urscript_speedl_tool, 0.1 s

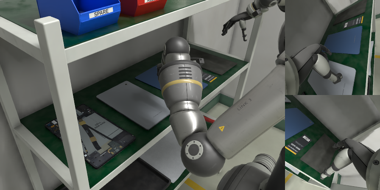R 402 398 1046, 0 100 0, -74 0 67, 81, tips 13 -10 103, 18 89 104, 3 90 105, -11 90 102, -24 88 86. L 101 470 759, 0 100 0, 10 0 -99, 45, tips 13 0 101, 12 -79 102, 6 -36 62, -9 -34 55, -17 -33 50. Camera 565, 0 56 83, 100 -1 0

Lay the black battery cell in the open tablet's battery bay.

speedl(in_tool([-0.006, 0.004, 0.002, 0.00, 0.00, 0.00]), a=5) # right
rq_move(0) # right
set_thumb([0.000, 0.000, 0.000]) # right
set_index([0.000, 0.000, 0.000]) # right
set_middle([0.000, 0.000, 0.000]) # right
set_ring([0.000, 0.000, 0.000]) # right
set_little([0.000, 0.000, 0.000]) # right
speedl(in_tool([0.132, -0.172, 0.016, 0.01, -0.01, 0.70]), a=5) # left
rq_move(112) # left
set_thumb([0.000, 0.000, 0.000]) # left
set_index([0.000, 0.000, 0.000]) # left
set_middle([0.000, 0.000, 0.000]) # left
set_ring([0.000, 0.000, 0.000]) # left
set_little([0.000, 0.000, 0.000]) # left
